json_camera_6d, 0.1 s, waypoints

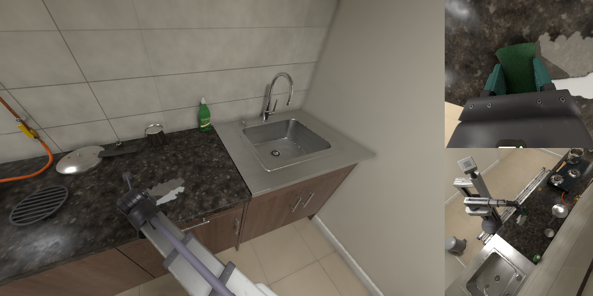R -342 221 615, -41 31 86, 74 -44 51, 51. Base. Camera 1502, 0 -76 -64
{"arm": {"position": [-0.342, 0.221, 0.615], "rotation": [-0.535, -0.843, 0.050, 0.741, -0.440, 0.507], "gripper": 0.051}, "base": [0.000, 0.000, 0.000]}

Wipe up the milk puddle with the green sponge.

{"arm": {"position": [-0.282, 0.221, 0.615], "rotation": [-0.536, -0.842, 0.055, 0.739, -0.437, 0.512], "gripper": 0.048}, "base": [0.000, 0.000, 0.000]}
